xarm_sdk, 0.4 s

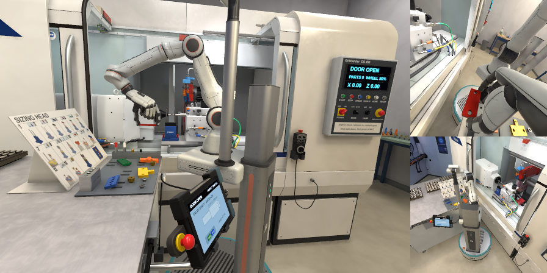R 441 118 1114, 11 -20 -97, -86 -51 1, 57, tips 21 15 177, 22 122 178, 9 64 89, -15 60 80, -31 60 72. Base. Camera -393 911 1273, 49 -85 -20, -86 -51 4
arm.set_servo_cartesian([440.5, 118.0, 1113.5, 179.4, -13.0, -59.3])
arm.set_gripper_position(354)
arm.move_thumb(21.1, 14.9, 176.8)
arm.move_index(21.7, 121.9, 178.4)
arm.move_middle(9.0, 64.0, 89.1)
arm.move_ring(-14.6, 60.1, 79.9)
arm.move_little(-31.4, 59.6, 72.4)
base.move(0.0, 0.0, 0.0)

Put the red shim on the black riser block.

arm.set_servo_cartesian([486.3, 5.1, 1147.5, 178.8, -16.8, -58.0])
arm.set_gripper_position(259)
arm.move_thumb(21.3, 22.4, 176.6)
arm.move_index(21.7, 114.8, 178.5)
arm.move_middle(9.0, 63.4, 89.4)
arm.move_ring(-14.9, 60.5, 79.4)
arm.move_little(-30.4, 58.7, 72.9)
